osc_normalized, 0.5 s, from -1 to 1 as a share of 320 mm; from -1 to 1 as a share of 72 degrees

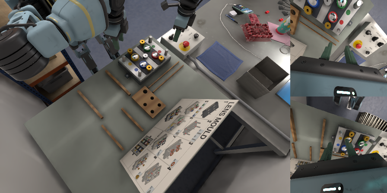R 323 -51 192, 1 3 -100, -49 87 2, 40. L 465 178 192, 0 0 -100, -40 91 0, 40. Base. Camera 719 -326 712, -24 32 -92, 70 71 6

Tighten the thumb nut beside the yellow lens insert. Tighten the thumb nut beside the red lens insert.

done
